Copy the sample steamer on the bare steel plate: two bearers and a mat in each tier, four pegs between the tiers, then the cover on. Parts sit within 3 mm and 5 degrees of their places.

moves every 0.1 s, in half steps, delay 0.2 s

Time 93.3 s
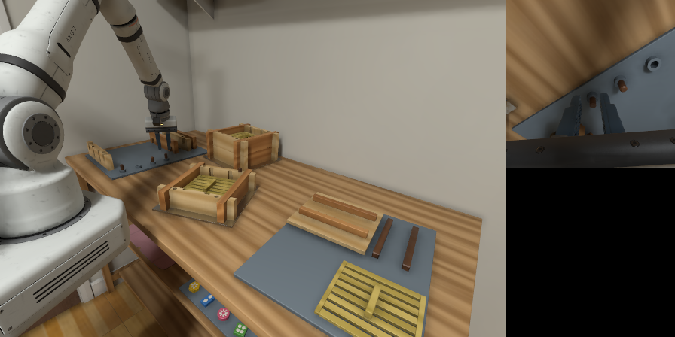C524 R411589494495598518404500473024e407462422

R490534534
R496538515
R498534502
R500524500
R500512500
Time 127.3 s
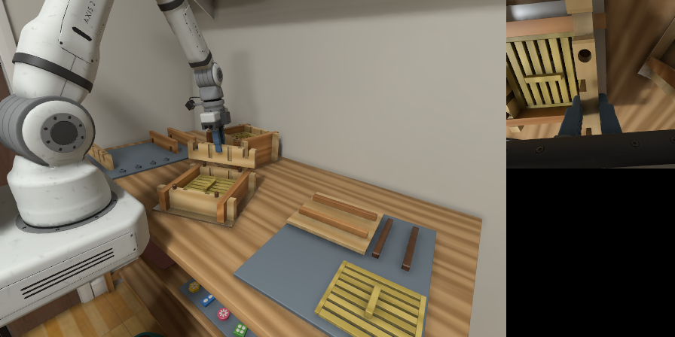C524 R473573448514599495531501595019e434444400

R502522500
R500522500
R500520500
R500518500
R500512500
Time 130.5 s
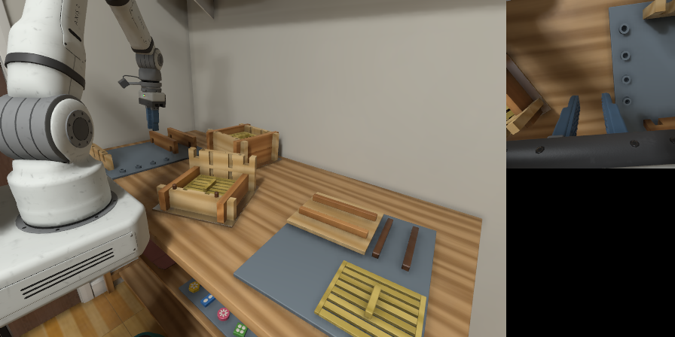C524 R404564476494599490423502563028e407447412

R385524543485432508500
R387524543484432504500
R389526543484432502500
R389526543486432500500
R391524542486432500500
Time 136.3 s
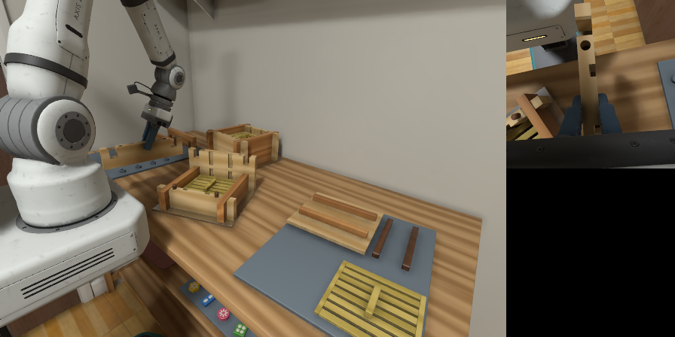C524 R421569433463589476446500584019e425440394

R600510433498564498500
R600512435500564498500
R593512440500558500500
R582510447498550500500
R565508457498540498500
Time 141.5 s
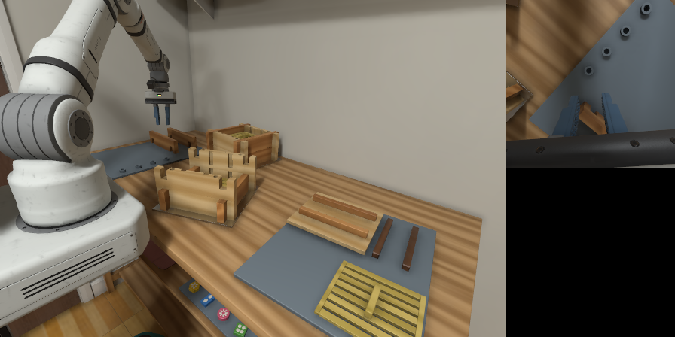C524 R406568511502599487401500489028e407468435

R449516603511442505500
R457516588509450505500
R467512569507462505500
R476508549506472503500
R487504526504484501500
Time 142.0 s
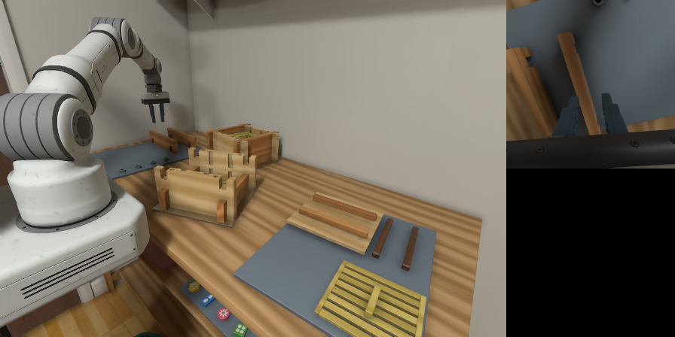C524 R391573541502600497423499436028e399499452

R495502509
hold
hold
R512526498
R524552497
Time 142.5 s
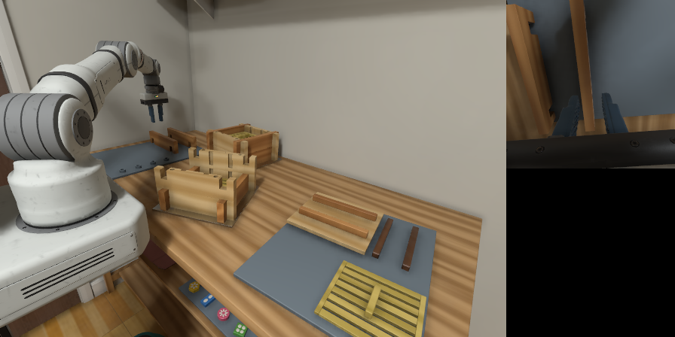C524 R388574546501600499430500429028e399505454

R524570497
R514570500
R506562499
R502552500
R500542498
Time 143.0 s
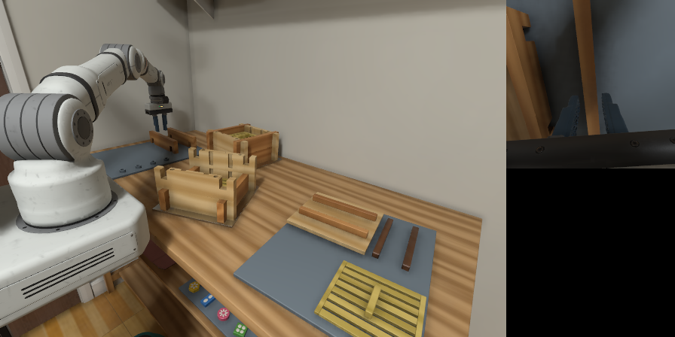C524 R392588545501600499430500429028e401509455

R498534500
R500520500
R500508500
hold
hold
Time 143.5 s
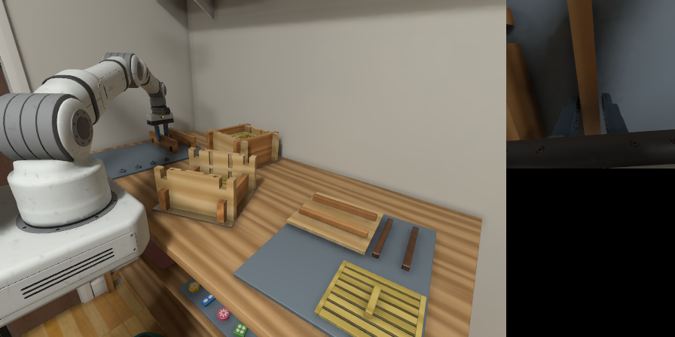C524 R393597545501600499430500429028e401512456

hold
R500498500500500500472
hold
hold
hold
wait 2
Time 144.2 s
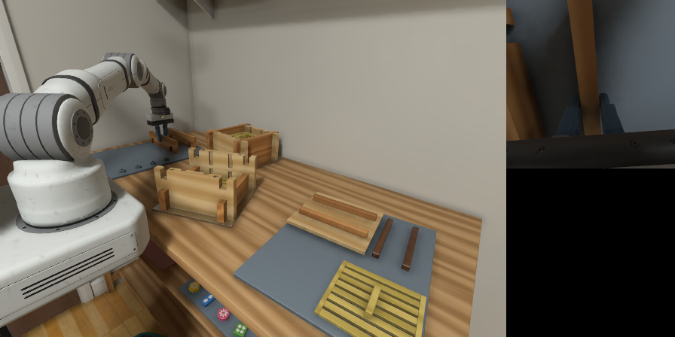C524 R393597545501600499430500429020e401512456

R500494500
R502470498
R507438491
R524414469500504500500
R541406444500508500500
R559416424500516500500
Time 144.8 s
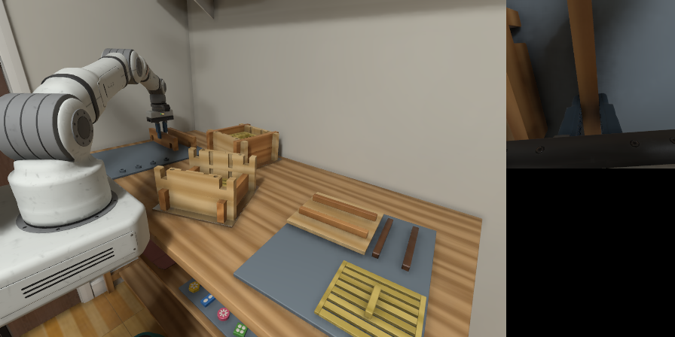C524 R393591544501600499430500429020e401507455

R567432411498522500500
R572448404498526500500
R576456401498526500500
R578464399498528500500
R577472397498528500500
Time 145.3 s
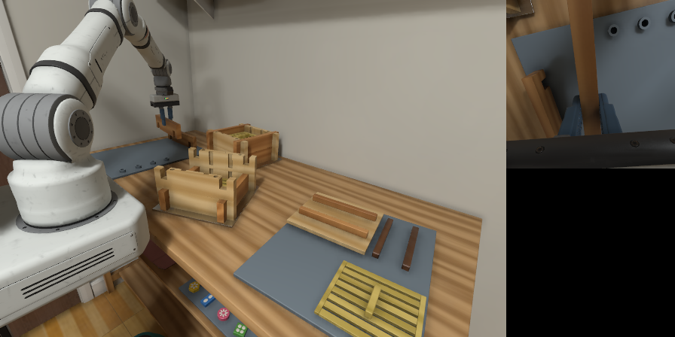C524 R410570523500600500418500442020e411469436

R579478397498528500500
R579480397498526500500
R581482397498526498500
R581486397498528498500
R579488397500528500500
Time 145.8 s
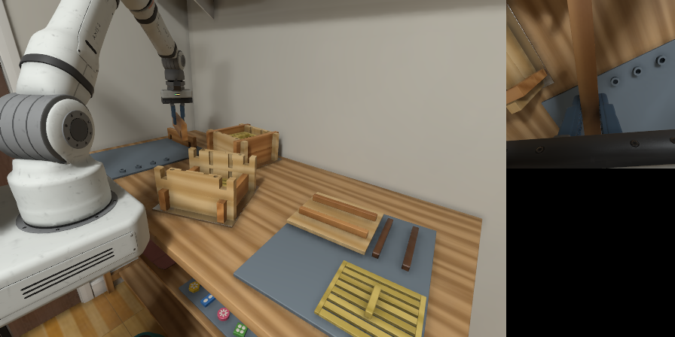C524 R428564499499600500408499461020e418454421

R579490397500528500500
R581492395498526498500
R581496395498526498500
R579498397498528500500
R581498397500528500500
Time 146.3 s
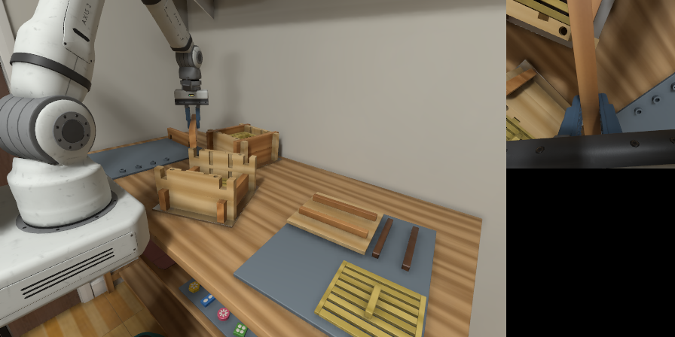C524 R451561469500600499401500487020e426442400

R581500397500526498500
R581502397498526498500
R579502397498528498500
R578504401498526500500
R569506410498522500500
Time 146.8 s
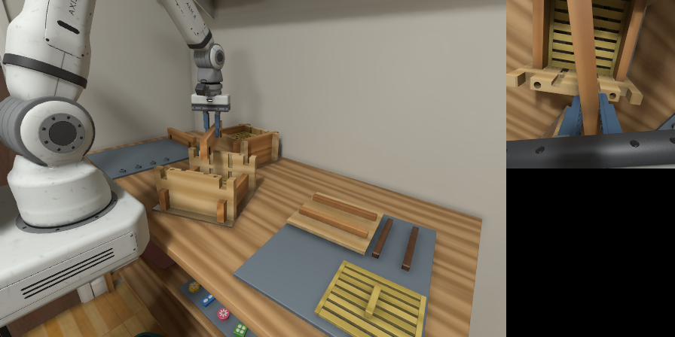C524 R471561442499600500401499512020e432438386

R561506426498520498500
R547506444500516498500
R535504459500512498500
R519502477
hold
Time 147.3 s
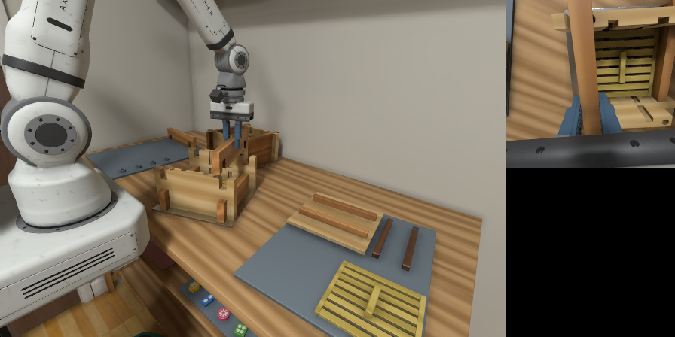C524 R485563423499600500404499529020e436437380

R502500500
hold
hold
R500498500
R500508500
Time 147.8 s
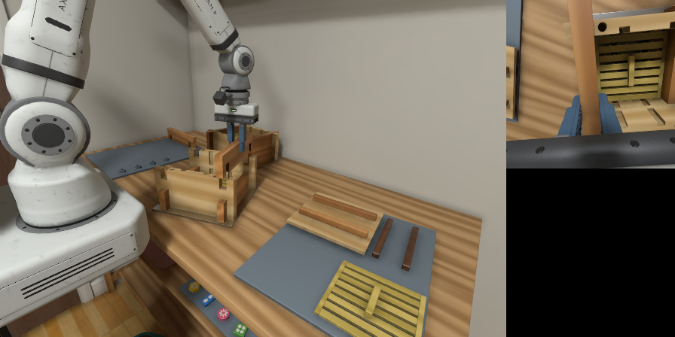C524 R488563420500600499405500531020e437438380

R500524500
R500538500
R500544500
R500540500
R500530500
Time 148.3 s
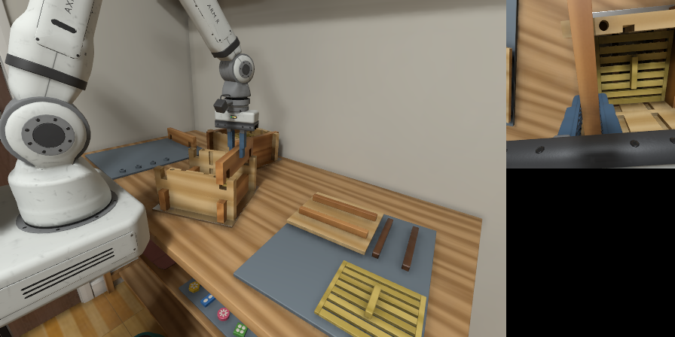C524 R488569420500600499405500531020e439439382

R500528500
R500532500
R500536500
R500532500
R498520500
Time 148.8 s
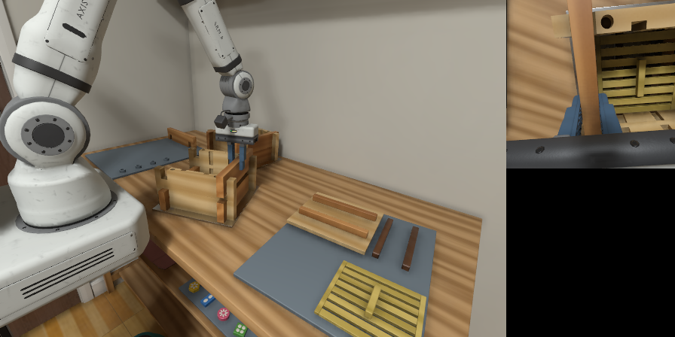C524 R488578420500600499405500531020e445442386

R498508498
hold
hold
R500504500500500502510
R500504500500500502509
hold
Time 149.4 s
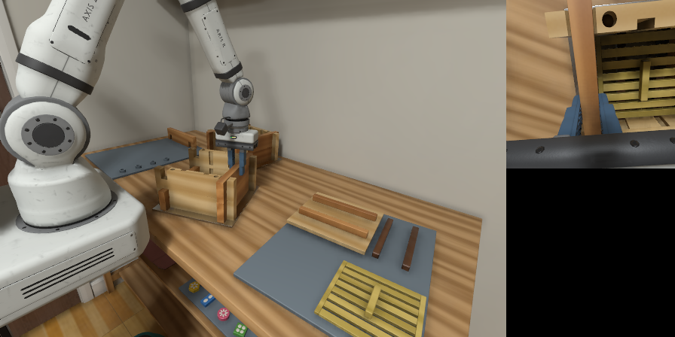C524 R488581420500600499405500531020e448444388

hold
hold
hold
hold
hold
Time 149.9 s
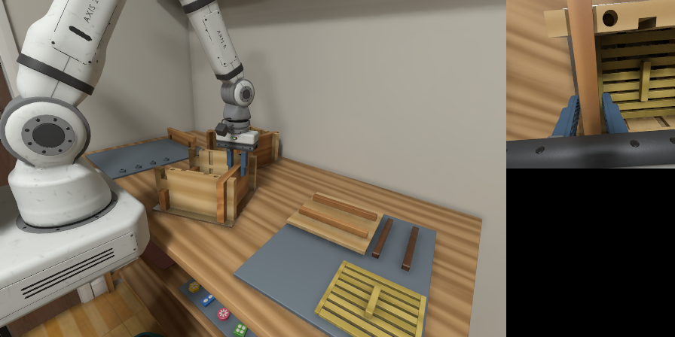C524 R488582420499600499405499531029e448445389

R500470500
R497438504500502500500
R483416528500504500500
R471416558498508500500
R457434588494522501500
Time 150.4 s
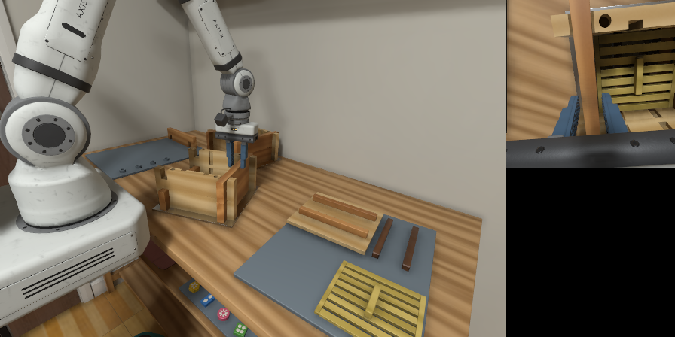C524 R487574421499600499405499532029e445442386

R447460604492538503500
R442480612491550507500
R440492615491554509500
R438500617491556509500
R436504617491556509500
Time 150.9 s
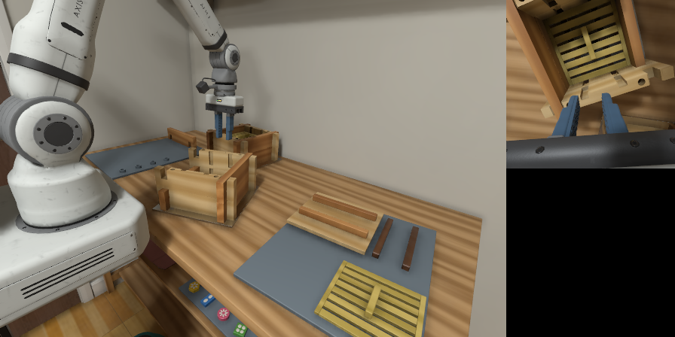C524 R475561445496600494419500558029e435440391

R438508617493558511500
R438510617494558513500
R438512617496556513500
R437514619498556512500
R437516619498558512500
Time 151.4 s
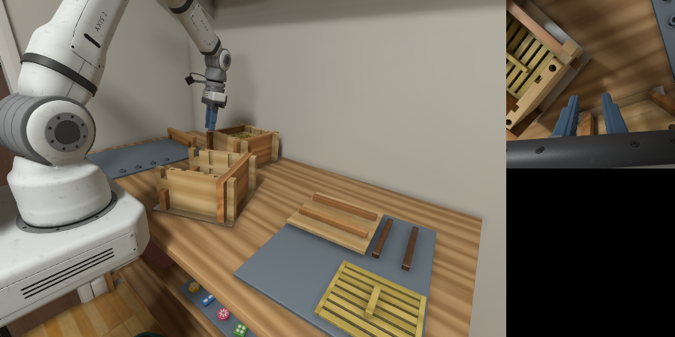C524 R458562478483598491462501592029e435452413

R439518621500558512500
R439520621502556514500
R439520621502556514500
R441518621504558514500
R441520623506558513500
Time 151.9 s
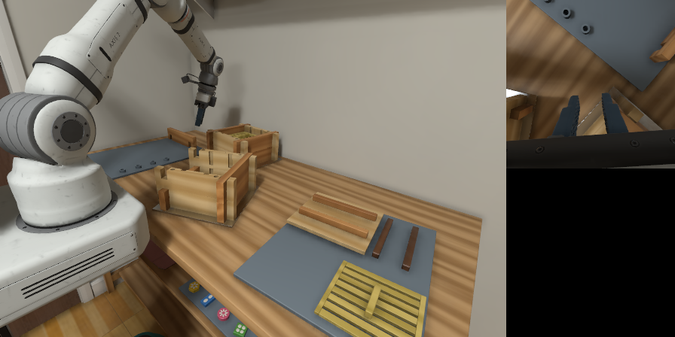C524 R442566509471596502511502599029e433466430

R443520622506556511500
R445520618506554511500
R451516607507550509500
R461514590509542507500
R470510568507532505500
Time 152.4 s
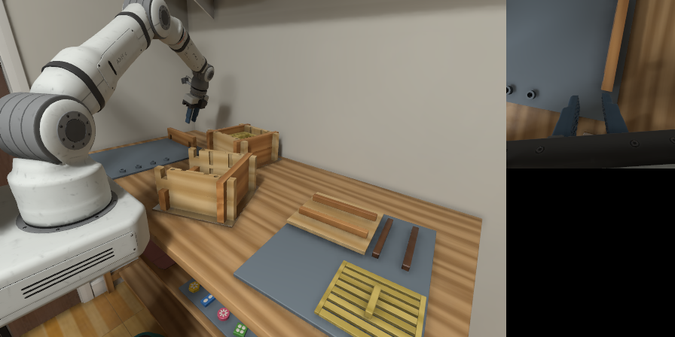C524 R428571537467593518553502585029e429479441

R480508551505524505500
R489506528504514503500
R497502510
hold
hold
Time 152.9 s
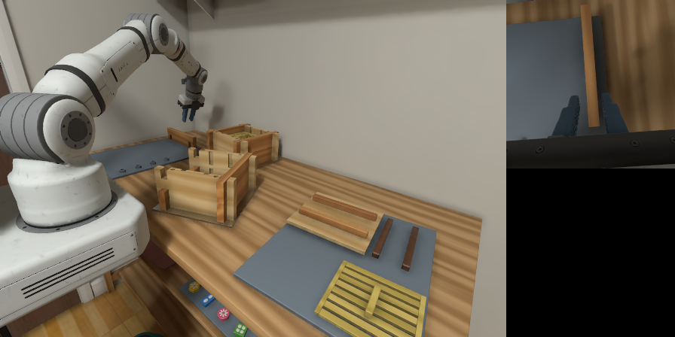C524 R422573551469590529570501571029e425488447

hold
hold
R482510516
R462522537
R448540551
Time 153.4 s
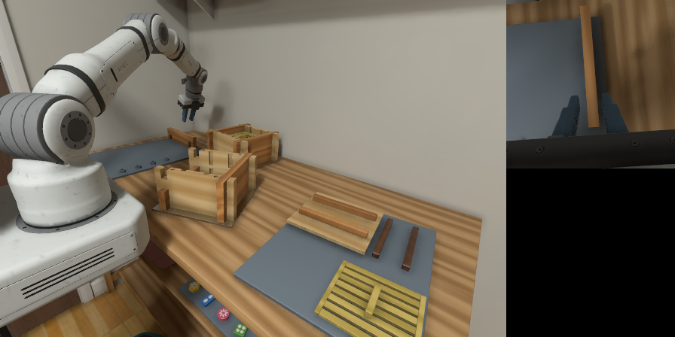C524 R421573552469590530570501571029e425489447

R446550553
R461556539
R475558523
R491552509
R496546502
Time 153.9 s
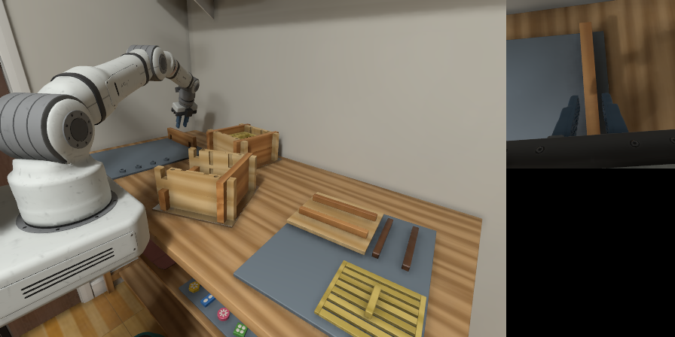C524 R410586562469590529570501571029e420510455

R500540500
R500534498
R500520498
R500506500
hold
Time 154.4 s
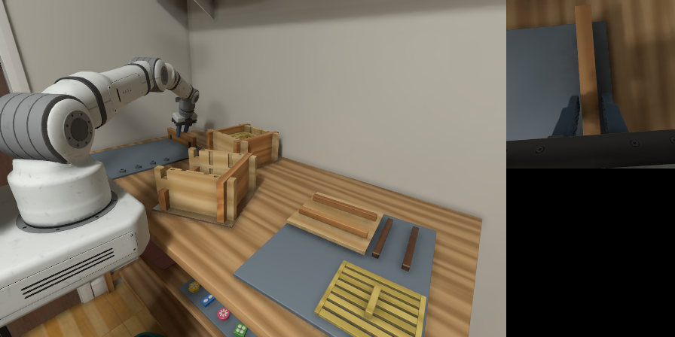C524 R410596563469590530570501571029e420515456

hold
R500500500500500500472
hold
hold
hold
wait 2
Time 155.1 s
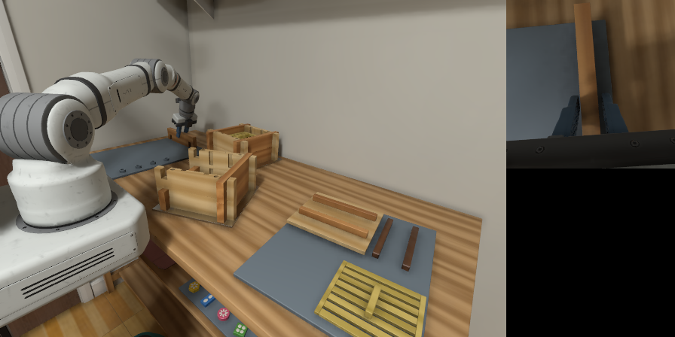C524 R410596563469590530570501571029e420516456

hold
hold
R500494498
R499466496
R503434492
R507404473500492500500
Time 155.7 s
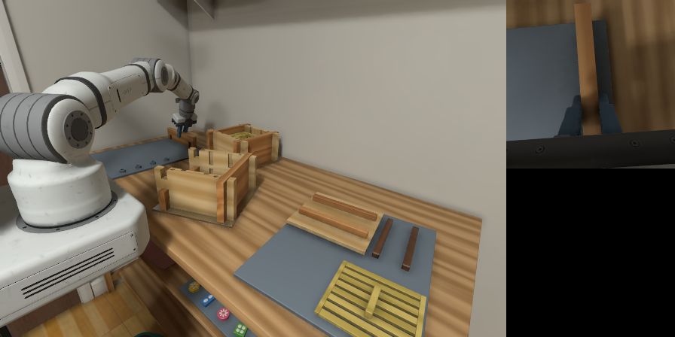C524 R410594563469590530570501571019e420513456

R513394448500480500500
R520400421500464500500
R525416396498450500500
R527436382498442500500
R530450375498440500500
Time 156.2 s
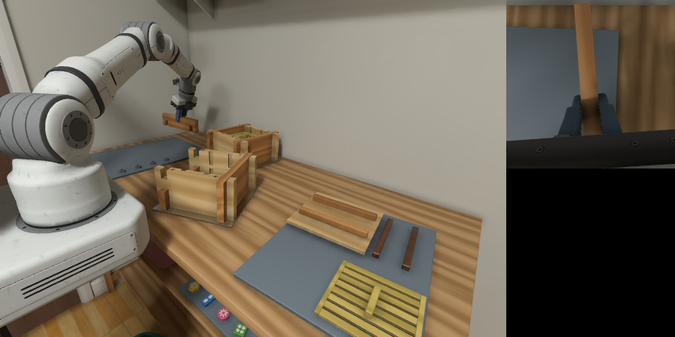C524 R414570547463590522552500586019e423487447

R531462369498438500500
R535472366498438500500
R535480364498438500500
R537484364498438500500
R537488364498438500500
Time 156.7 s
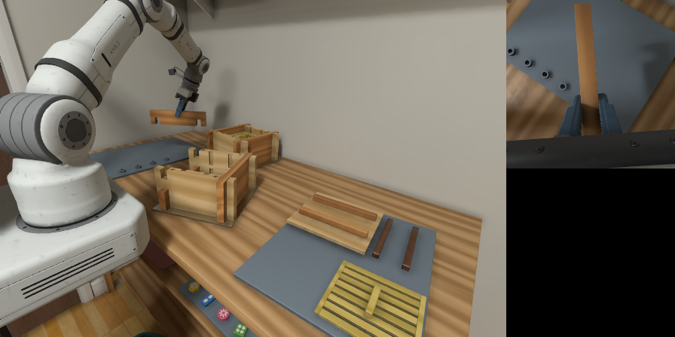C524 R421561517457590502506500600019e427470435

R539494364500438500500
R539498362500440500500
R539500362498440498500
R541502364498438498500
R541506366498438498500
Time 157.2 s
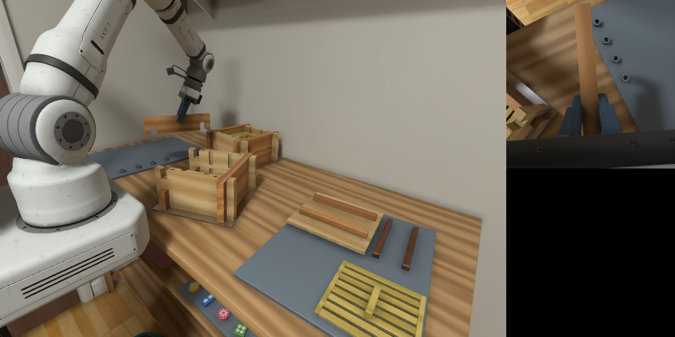C524 R431558482461590480454500589019e429456421

R541508368498440500500
R540510372498442500500
R536510385498446500500
R532508403498454498500
R525506426498464498500
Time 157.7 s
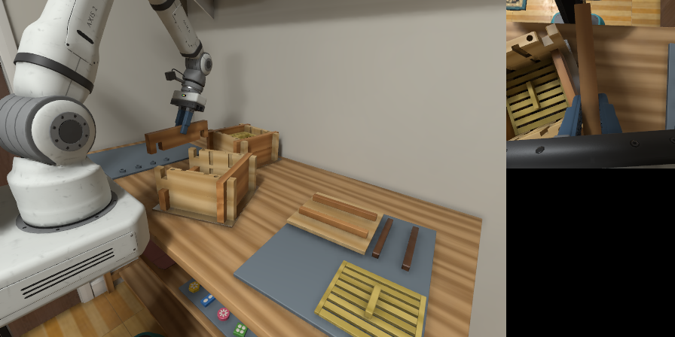C524 R441560449476590463415500553019e429446407

R517506447500474500500
R510504470500486500500
hold
hold
hold
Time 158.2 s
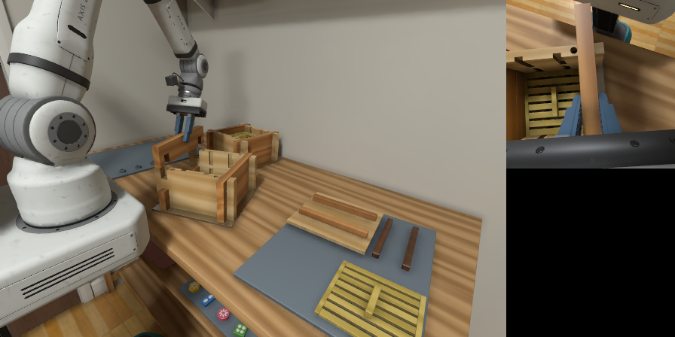C524 R445562434486590458405500531019e427442399

R500516500
R500534500
R500546502
R500544502
R500536500
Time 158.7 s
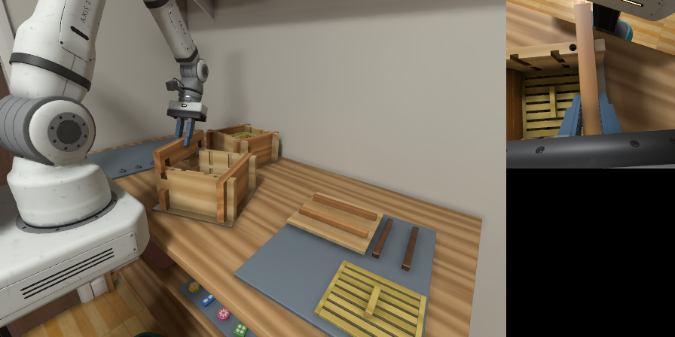C524 R445566434486590458405500531019e428443401

R500528498500500500500
R500530498
R500536500
R500534500
R500526500
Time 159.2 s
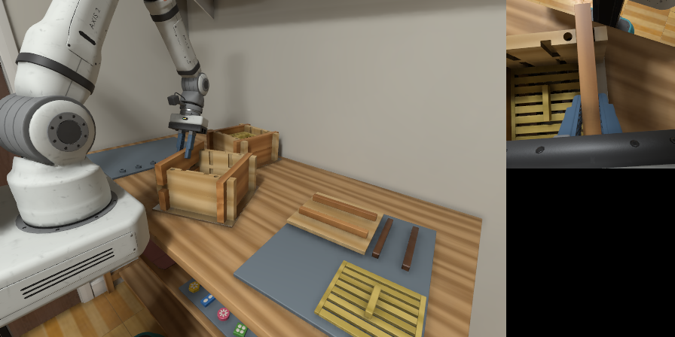C524 R445577434486590458405500531019e432448409

R500512500
hold
hold
R500504500500500500510
hold
hold
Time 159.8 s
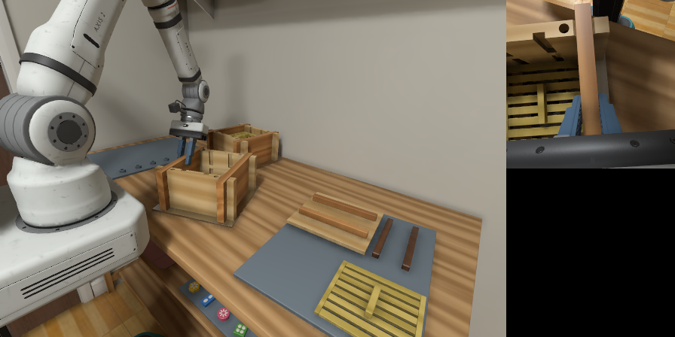C524 R445580434486590458405500531019e433450411

hold
hold
hold
hold
R500470500
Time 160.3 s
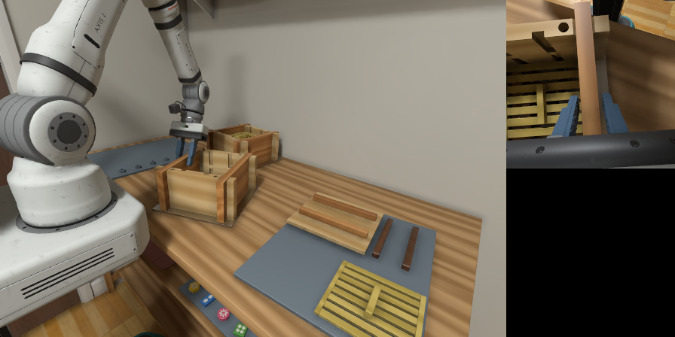C524 R445581434486590458405500531029e433450411

R504438499
R529418490
R558418480500500500488
R591440472502504500500
R611466468504506498500
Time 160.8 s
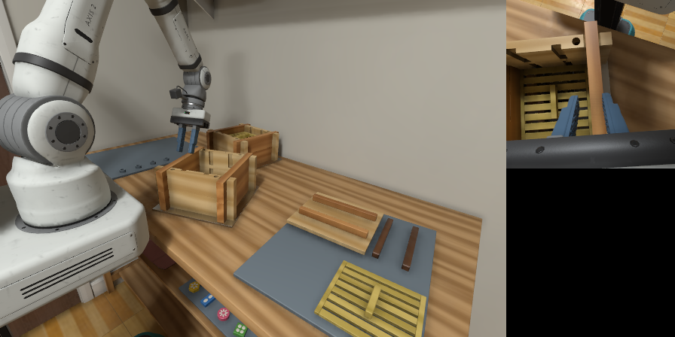C524 R451566432486590458405500531029e431444401

R620490464506506497500
R620504464506508497500
R622512462506508497500
R622516464505508495500
R622520464507508495500
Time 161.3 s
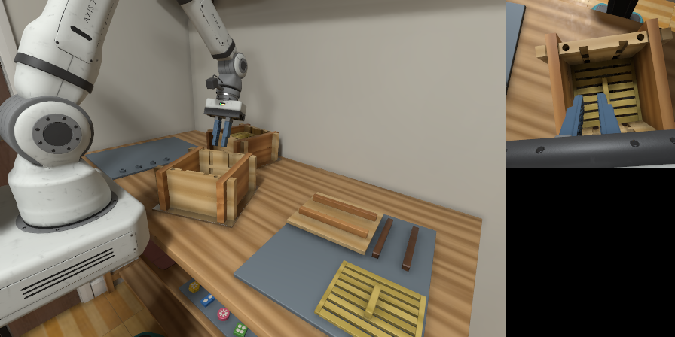C524 R481563424484592464407499538017e444445394

R620524464507508495500
R620526464507508495500
R620528464505508495500
R620530464505508495500
R620532464507508495500
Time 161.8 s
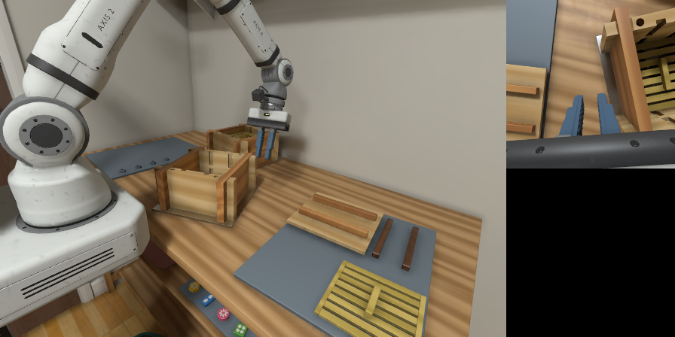C524 R509568415485594470410499544017e457451392

R620532464507508495500
R620532464507508493500
R620532464507508493500
R620534464505508495500
R620534464505508495500
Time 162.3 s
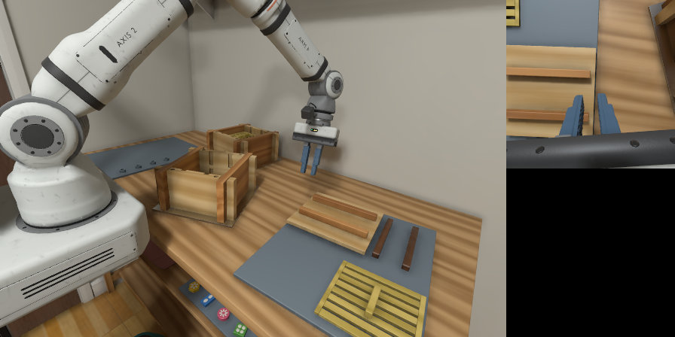C524 R543576405486597478414499551017e480467387

R621536466507508495500
R619532467507508493500
R615532467505508493500
R601528471505506495500
R586526477505506495500
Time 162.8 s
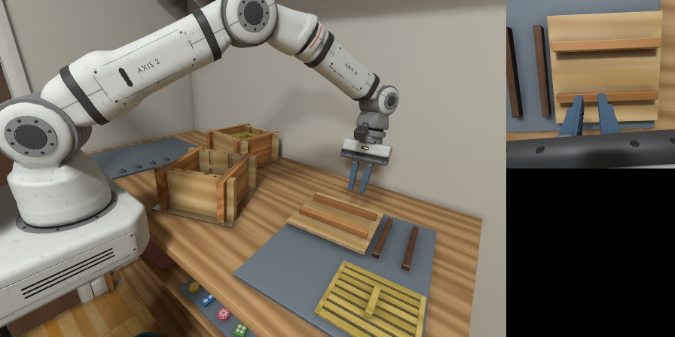C524 R571583397488598484418499557017e494485383

R566518481503504496500
R549514488501504496500
R527508492502502498500
hold
hold
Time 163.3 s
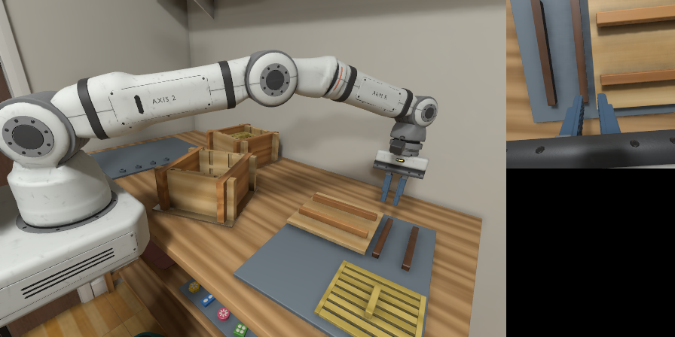C524 R589588392490599487420500560017e505510379

hold
hold
hold
R487506479
R477516459
R466522442
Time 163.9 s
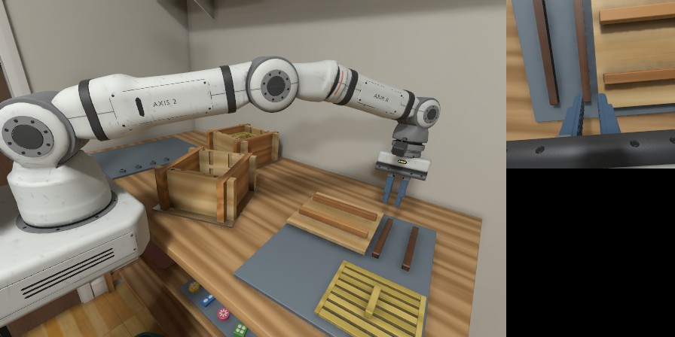C524 R589588391490599488420500560017e505511378

R466530442
R474536453
R482538468
R492536485
R498532496
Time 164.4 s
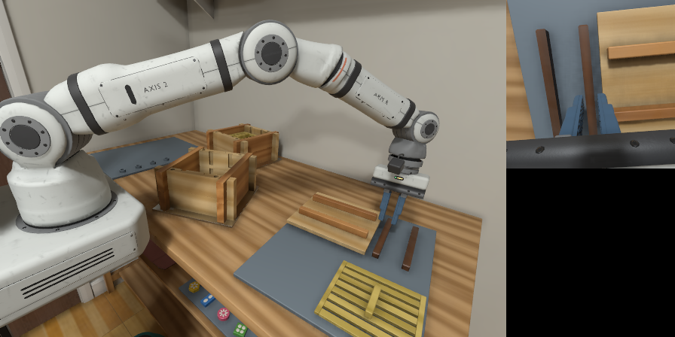C524 R582595379490599488420500560017e503500373

R500528500
R500524500
R498516500
hold
hold
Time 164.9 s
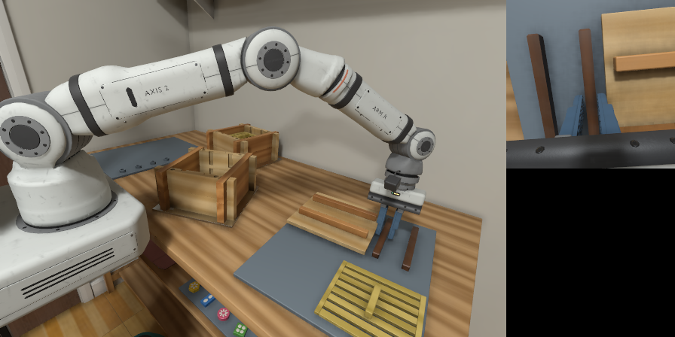C524 R581604377490599488420500560017e505503372

hold
R500500500500500500483
hold
hold
hold
hold
